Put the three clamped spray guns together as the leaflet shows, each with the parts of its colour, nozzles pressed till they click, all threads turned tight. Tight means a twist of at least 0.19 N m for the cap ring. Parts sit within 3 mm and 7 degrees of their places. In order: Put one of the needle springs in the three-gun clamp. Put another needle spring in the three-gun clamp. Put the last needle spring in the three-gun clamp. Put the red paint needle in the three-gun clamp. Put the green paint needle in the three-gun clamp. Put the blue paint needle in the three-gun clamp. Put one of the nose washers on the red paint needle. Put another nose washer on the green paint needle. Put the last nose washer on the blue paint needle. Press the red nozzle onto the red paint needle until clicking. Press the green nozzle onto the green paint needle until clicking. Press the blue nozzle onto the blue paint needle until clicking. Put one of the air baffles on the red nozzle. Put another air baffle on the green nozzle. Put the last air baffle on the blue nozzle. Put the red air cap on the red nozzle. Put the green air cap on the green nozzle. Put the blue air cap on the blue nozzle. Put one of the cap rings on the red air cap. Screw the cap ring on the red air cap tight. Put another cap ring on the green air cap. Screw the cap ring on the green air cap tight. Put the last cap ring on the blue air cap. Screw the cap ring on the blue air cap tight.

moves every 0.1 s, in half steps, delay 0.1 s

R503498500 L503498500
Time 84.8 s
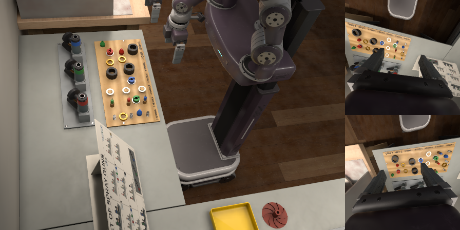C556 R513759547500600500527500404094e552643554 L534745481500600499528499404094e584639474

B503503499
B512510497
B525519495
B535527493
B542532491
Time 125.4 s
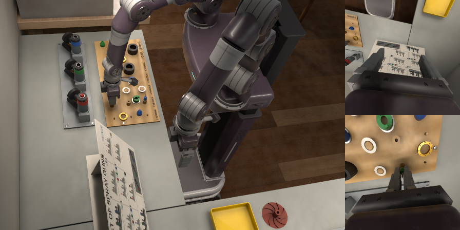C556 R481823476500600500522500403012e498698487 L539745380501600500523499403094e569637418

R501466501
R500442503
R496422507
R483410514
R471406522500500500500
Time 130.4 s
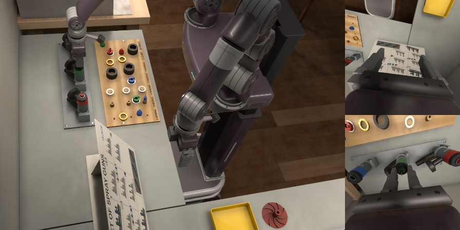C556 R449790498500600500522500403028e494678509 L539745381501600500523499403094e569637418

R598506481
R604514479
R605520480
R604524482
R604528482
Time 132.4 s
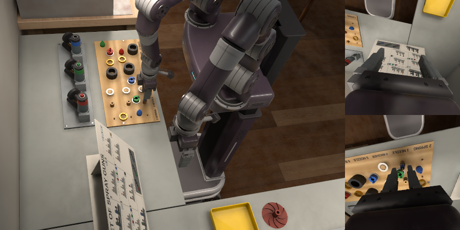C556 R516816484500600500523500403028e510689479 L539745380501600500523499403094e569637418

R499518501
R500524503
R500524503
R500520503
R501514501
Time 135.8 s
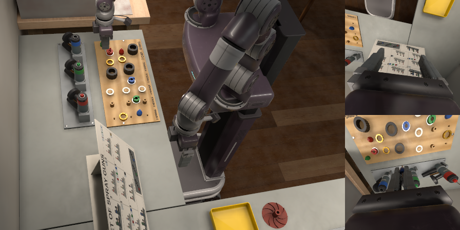C556 R465780518501600500522499403012e500664523 L539745381501600500523499403094e569637418

R408496563
R409502561
R413510560
R424518553
R445526538
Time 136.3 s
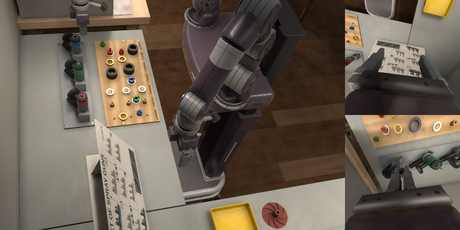C556 R441781533501600500522500403012e490677532 L539745381501600500523499403094e569637418

R470530523
R487524512
R496514504
hold
hold
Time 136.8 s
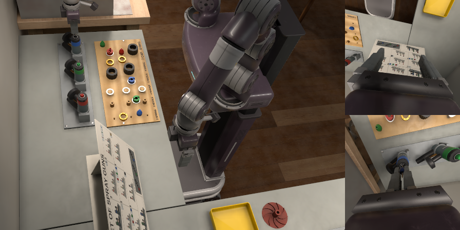C556 R435787538500600500522500403012e487684533 L539744381501600499523499403094e569637419

R503498500
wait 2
R503502500
R501508499
R500510500
R501510501
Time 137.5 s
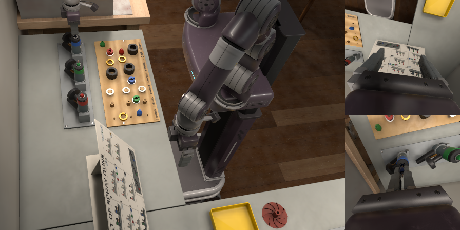C556 R435789538500600500522500403012e487685533 L539745381501600499523499403094e569637418

R503510500
R503510500
R503508500
R503508500
R501508499
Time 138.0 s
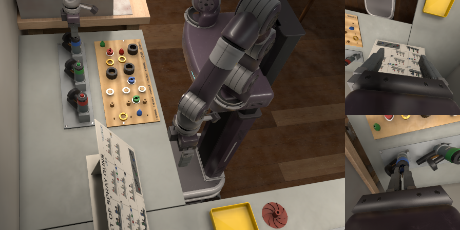C556 R435792538500600500522500403012e486687533 L539745381501600499523499403094e569637419

R501508499
R503508500
R503506500
hold
R503500500499500501516
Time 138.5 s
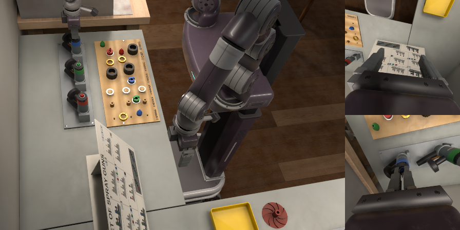C556 R435794537500600500522500403012e486689533 L539745381501600499523499403094e569637418

hold
hold
hold
hold
hold
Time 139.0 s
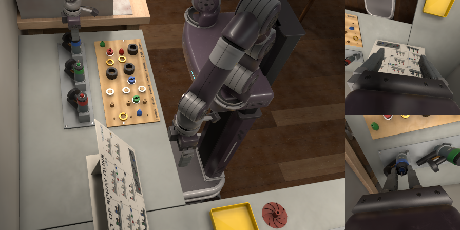C556 R435794537500600500522500403028e486689534 L539745381501600499523499403094e569637418

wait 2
R504484499
R511472495
R539470483
R566476471500500500521
R587486461
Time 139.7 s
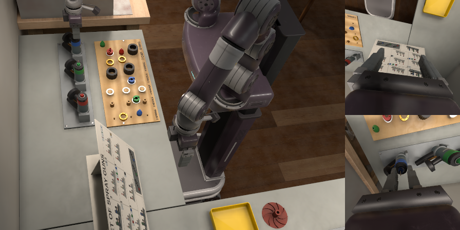C556 R440790535499600500522500403031e489679531 L539745381501600499523499403094e569637419

R599496453
R603506452
R603514452
R603520452500500497500
R602522453
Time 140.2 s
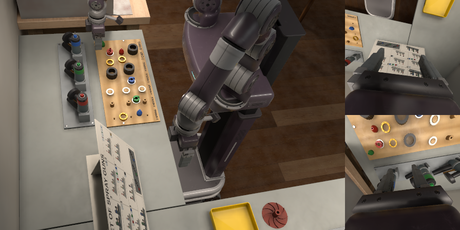C556 R466791523499600500522500403049e497669523 L539745381501600500523499403094e569637418

R602528453
R602532453
R596538456
R593544456
R590554459
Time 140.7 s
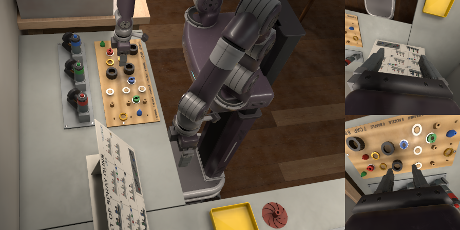C556 R492799510500600500522500403049e500673510 L539745381501600499523499403094e569637418

R583560460
R573572467
R557578473
R536568485
R519554493
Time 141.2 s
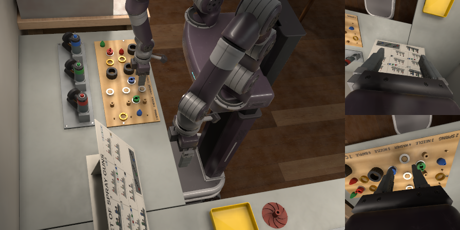C556 R511817501500600500522500403049e500693495 L539745380501600500523499403094e569637418

R507536499
R501520501
hold
R501500501
hold
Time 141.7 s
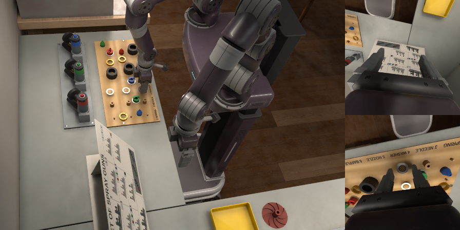C556 R512824501500600500522500403049e499698494 L539745380501600500523499403094e569637418

hold
R501504501
R501512501
R501516501
R503516503
R501512501
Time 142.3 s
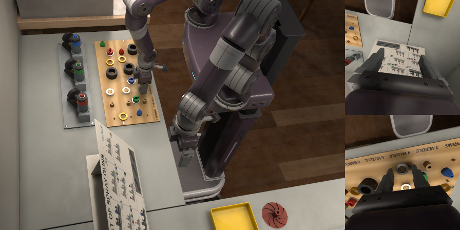C556 R512827501500600500522500403049e499702494 L539745380501600500523499403094e569637418

R501508501
hold
R501502501
R501500501501500501480
hold
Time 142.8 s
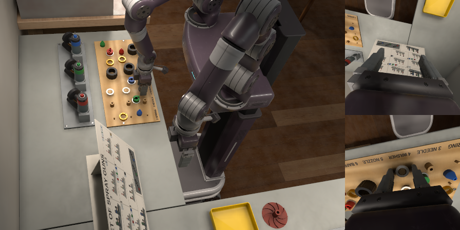C556 R512829501500600500522500403048e499703494 L539745380501600500523499403094e569637418

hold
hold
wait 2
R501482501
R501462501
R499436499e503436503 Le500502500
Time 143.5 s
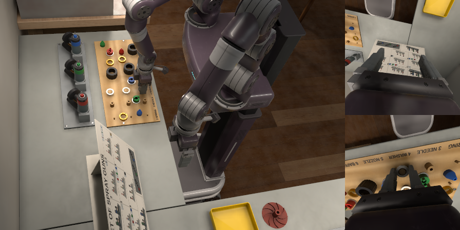C556 R512826501500600500522500403034e500699494 L539745380501600500523499403094e569637418

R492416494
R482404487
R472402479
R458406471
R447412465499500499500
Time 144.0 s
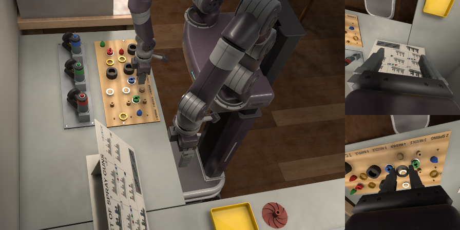C556 R507803497499600500522501403035e506673496 L539745380501600500523499403094e569637418

R438422457
R429432451
R422444447
R417452444
R415462442
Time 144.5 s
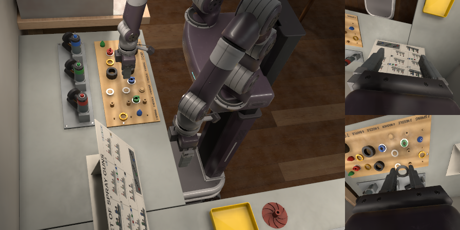C556 R488785484500600500523500403034e510663497 L539745380501600500523499403094e569637419

R414470441
R414482441
R414490441
R415502442
R419514447
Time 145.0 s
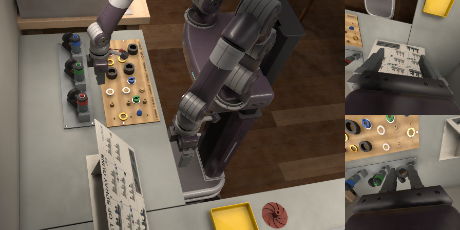C556 R465780468500600501522501403034e503672491 L539745380501600500523499403094e569637419

R439528459
R461540473
R482546490
R496546498
R501532504
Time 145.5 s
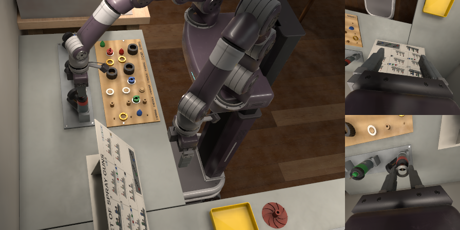C556 R453790460500600500522500403034e497687487 L539745380501600500523499403094e570637419

R503518503
hold
hold
hold
R501500504
R500504506
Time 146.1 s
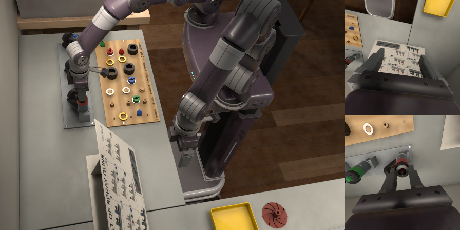C556 R453793460500600500522500403034e497689487 L539745380501600500523499403094e569637419

R500506503
R500506503
R501504501
R503504503
R503504503
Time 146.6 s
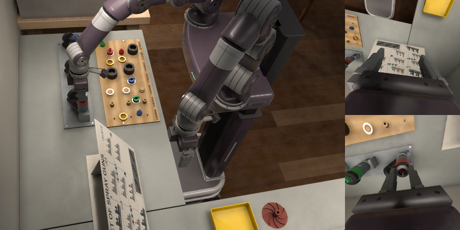C556 R452795460500600500522500403034e497691487 L539745380501600500523499403094e569637419

hold
R501500501
hold
hold
R501500501500500500515
hold
